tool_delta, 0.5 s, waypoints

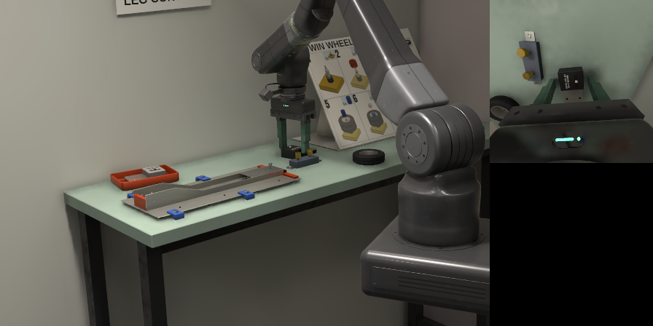R 100 507 1978, 0 100 0, -71 0 71, 64. Camera 535, -1 27 96, 100 5 0

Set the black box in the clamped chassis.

R501500500499500500452
